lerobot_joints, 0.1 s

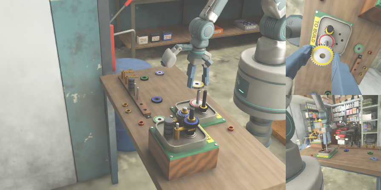R joints -23 27 118 -2 30 101, 488 186 936, 9 2 -100, 97 22 10, 60. Torso joints 196. Base. Camera 846 1301 1567, -11 -85 -51, -99 13 0
{"j1.pos": -22.7, "j2.pos": 26.7, "j3.pos": 117.8, "j4.pos": -2.1, "j5.pos": 30.0, "j6.pos": 101.3, "grip.pos": 67, "t1.pos": 196.0, "forward.pos": 0.0, "left.pos": 0.0, "turn_left.pos": 0.0}

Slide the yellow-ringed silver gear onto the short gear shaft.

{"j1.pos": -24.5, "j2.pos": 27.5, "j3.pos": 117.3, "j4.pos": -2.2, "j5.pos": 29.8, "j6.pos": 103.3, "grip.pos": 57, "t1.pos": 196.0, "forward.pos": 0.2, "left.pos": 0.1, "turn_left.pos": 0.0}
